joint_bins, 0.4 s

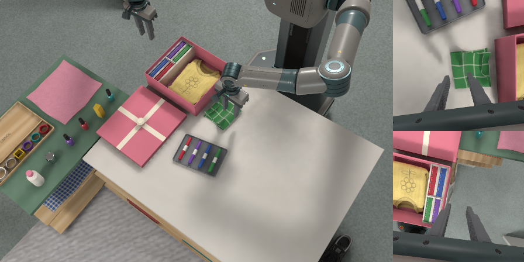R joints 116 61 -102 101 -76 98 -143, 566 -419 198, 0 0 -100, 3 -100 0, 39. L joints 102 19 -105 93 101 -77 68, 617 35 67, 0 -3 -100, -6 -100 3, 44. Torso joints 591. Base. Camera 1302 512 1527, -32 -33 -89, -59 80 -8

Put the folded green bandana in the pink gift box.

128 128 128 128 128 128 128 78 120 130 124 128 123 138 124 87 128 128 128 128
